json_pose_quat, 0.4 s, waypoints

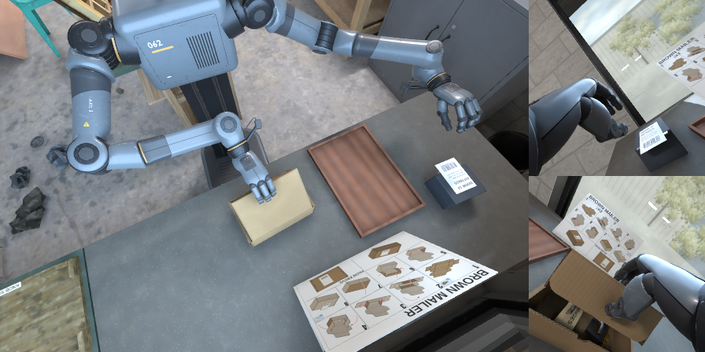R 510 99 971, 31 8 -95, 92 21 32, 41, tips 17 18 123, 26 76 125, 6 76 124, -15 75 121. L 515 723 994, 76 5 -64, -64 -4 -77, 28, tips 17 -24 124, 25 -69 125, 6 -69 124, -15 -69 121. Base. Camera 770 68 1690, -38 5 -92, 30 95 -7
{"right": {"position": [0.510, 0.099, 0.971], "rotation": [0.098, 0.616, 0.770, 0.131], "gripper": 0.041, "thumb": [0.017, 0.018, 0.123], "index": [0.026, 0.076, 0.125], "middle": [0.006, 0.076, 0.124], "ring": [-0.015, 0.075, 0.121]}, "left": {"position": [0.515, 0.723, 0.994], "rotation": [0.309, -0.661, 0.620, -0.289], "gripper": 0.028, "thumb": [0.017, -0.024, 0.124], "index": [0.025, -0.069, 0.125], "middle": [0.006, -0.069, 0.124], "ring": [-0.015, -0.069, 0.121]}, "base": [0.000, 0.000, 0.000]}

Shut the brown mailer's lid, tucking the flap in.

{"right": {"position": [0.508, 0.098, 0.963], "rotation": [0.120, 0.612, 0.766, 0.155], "gripper": 0.026, "thumb": [0.018, 0.022, 0.123], "index": [0.026, 0.073, 0.124], "middle": [0.006, 0.075, 0.124], "ring": [-0.015, 0.074, 0.121]}, "left": {"position": [0.516, 0.723, 0.993], "middle": [0.006, -0.069, 0.125], "ring": [-0.015, -0.070, 0.121]}}
